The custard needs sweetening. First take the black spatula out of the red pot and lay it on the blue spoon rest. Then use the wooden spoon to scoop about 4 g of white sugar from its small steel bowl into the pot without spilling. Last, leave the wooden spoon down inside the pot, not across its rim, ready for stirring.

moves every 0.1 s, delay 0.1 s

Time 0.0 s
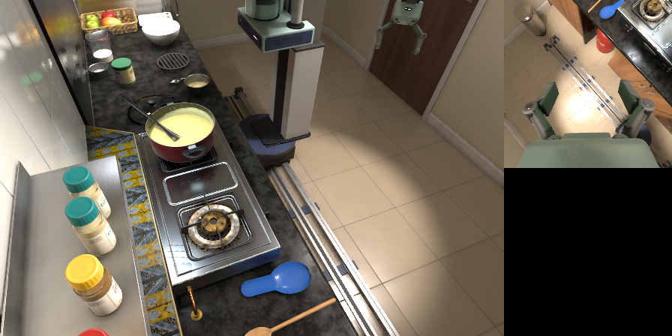C547 R609619483483580443405502531096e607582535

hold
R493502500500502500500
R482504500500505501500
R465509500500509501500
R449513501499513502500
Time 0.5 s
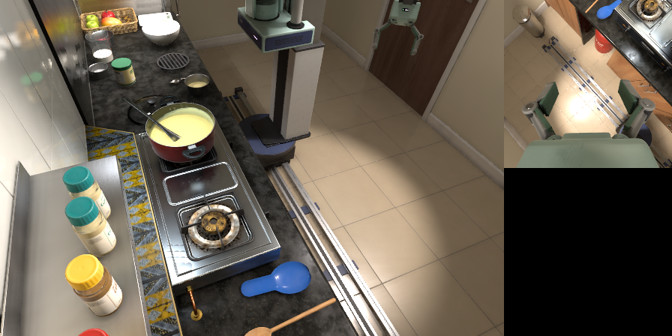C547 R604620483480580444407502535096e604583535

R437516501499517503500
R431517501499518503500
R430517501499519503500
R429517502499519503500
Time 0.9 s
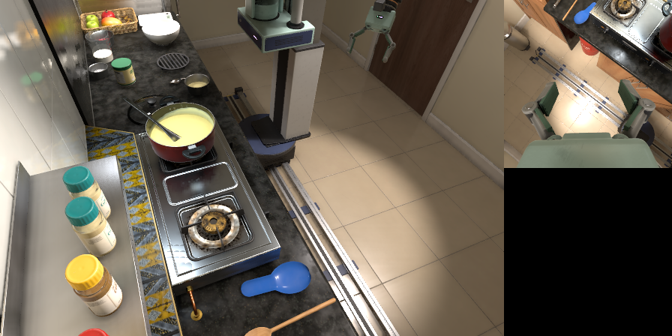C547 R582626483467579448415499553096e591589534

R430517502499519503500
R430517502500519503500
R430518501500519503500
R430518501499519503500
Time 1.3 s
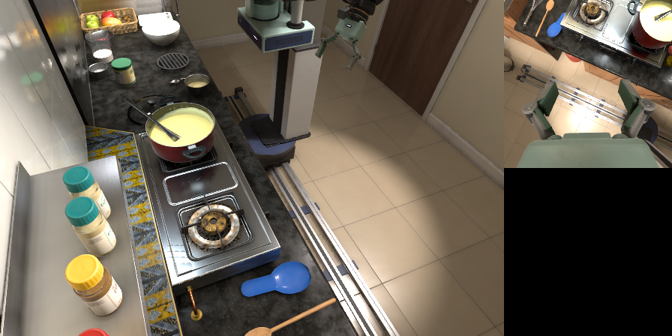C547 R555633483452577458431497573096e576595530

R430517502499519503500
R430517502499519503500
R430517502500519503500
R430518502500519503500
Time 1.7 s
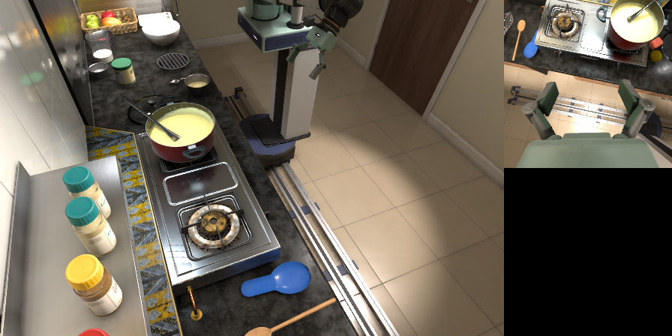C547 R534638484443575468447496585096e561601526

R431517502499519503500
R431517502499518504500
R430517502499518504500
R430517502500519503500
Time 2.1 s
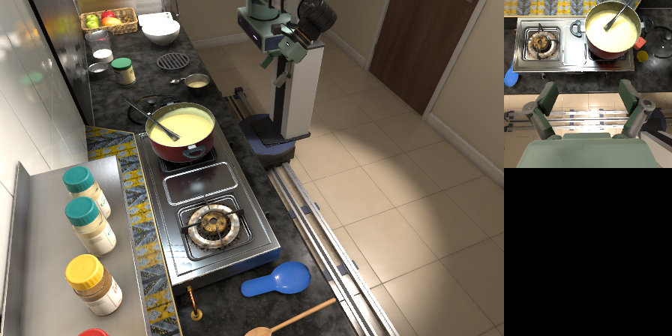C547 R507644484433572482469496595096e544608520

R430517502499519503500
R431518502499519503500
R431517502499519503500
R431517502499519503500
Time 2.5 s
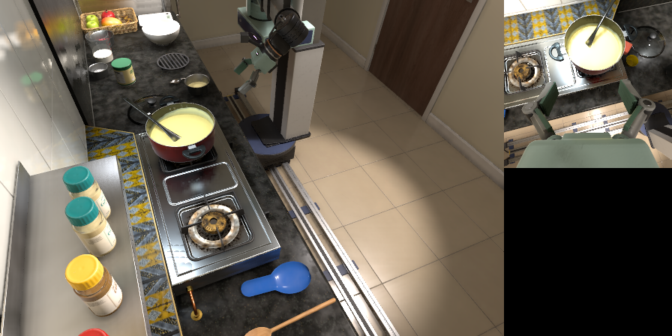C547 R486650485429571495489496599096e526614512

R431517502500519503500
R431517502500518503500
R431517502499518503500
R431518502499519503500
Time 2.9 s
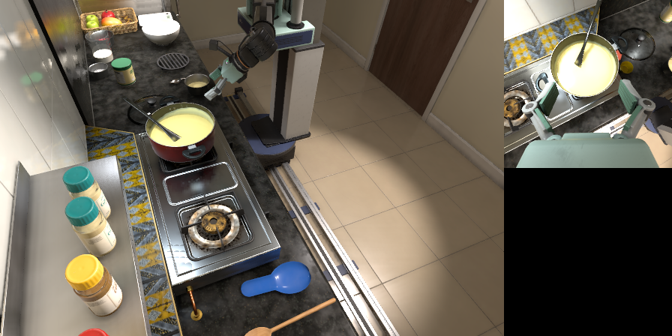C547 R460656486428568512514497599096e506620504

R431518502499519503500
R431517501499519503500
R432517502500518503500
R433517502500518503500
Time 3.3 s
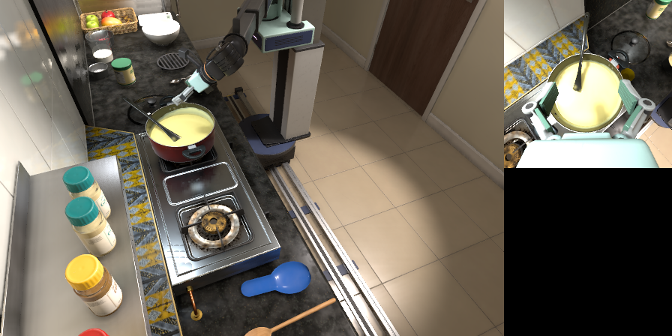C547 R436662486430566528536498593096e484627496

R442514502500515503500
R455511501499512502500
R472507501499508501500
hold
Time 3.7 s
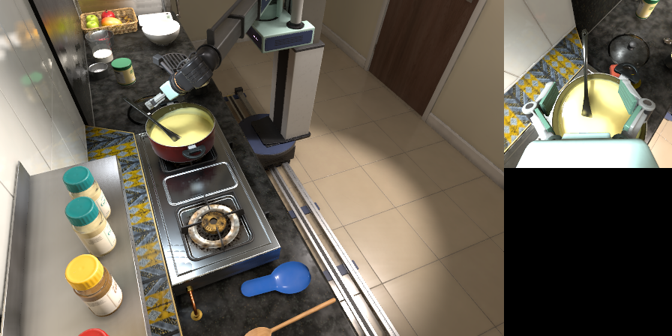C547 R422666486433565536548500588096e467631490

hold
R499500500
hold
hold
R494507503500499500489
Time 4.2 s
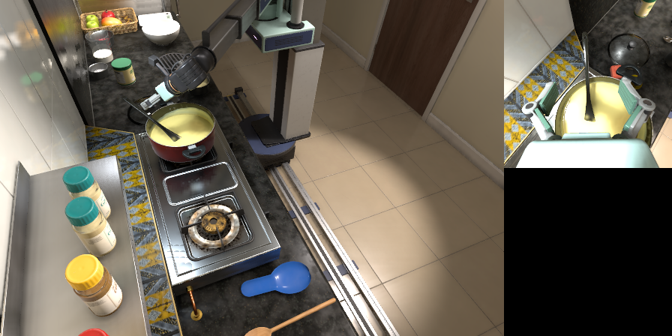C547 R421666486433565537549500587096e465631489

R486514507500499500468
R476524511500498500500
R470530514500498500460
R469532515500498501469
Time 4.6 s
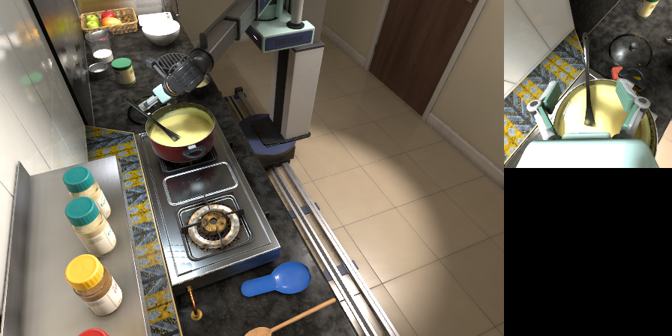C547 R416671489433565536548500588068e460637493

R471529514500498501486
R475524513
R479521511500499500495
R482517509
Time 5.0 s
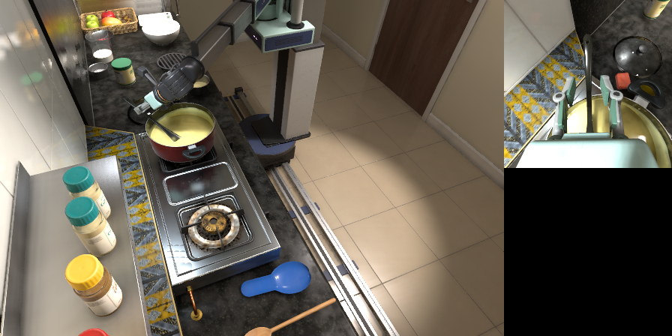C547 R405682494432564535546500589036e452646498

R485513507
R491509505
hold
hold
